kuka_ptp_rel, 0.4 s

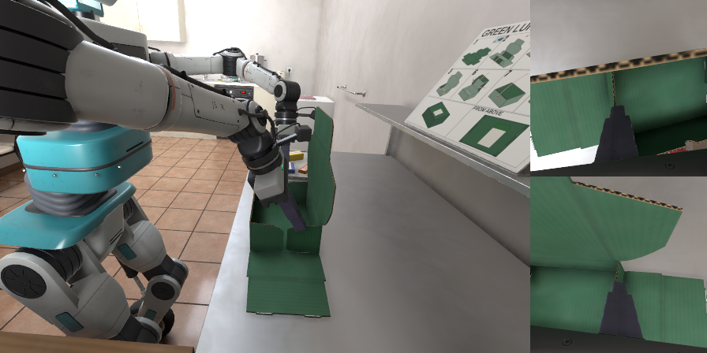R joints 95 41 -109 108 64 -55 81, 545 -125 84, 46 19 -87, -1 -98 -21, 0. L joints 96 34 -107 88 102 -66 52, 518 122 77, 3 -21 -98, 1 -98 21, 0. Torso joints 330. Camera 479 -612 398, -2 92 -39, 100 5 5

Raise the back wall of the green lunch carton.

R: PTP_REL {A1 2.91, A2 -2.79, A3 -0.32, A4 2.47, A5 3.25, A6 -8.58, A7 -0.57}
R: GRIP(35.0)
L: PTP_REL {A1 0.01, A2 0.29, A3 -0.13, A4 0.76, A5 -0.40, A6 0.30, A7 1.04}
L: GRIP(0.4)
